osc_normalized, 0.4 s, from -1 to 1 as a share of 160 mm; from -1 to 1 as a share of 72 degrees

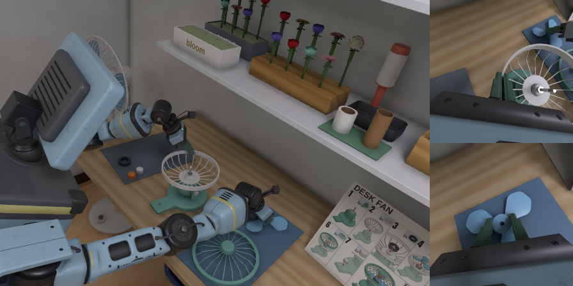R 830 -213 36, 63 -1 -78, -2 -100 0, 38. L 692 117 148, 51 -32 -80, -52 -85 1, 2. Base. Camera 55 -749 967, 53 62 -58, 81 -57 14

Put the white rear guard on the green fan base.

[0.000, 0.000, 0.000, 0.000, 0.000, 0.000, 0.99, 0.002, -0.001, -0.036, 0.000, 0.000, 0.000, 1.00, 0.000, 0.000, 0.000]
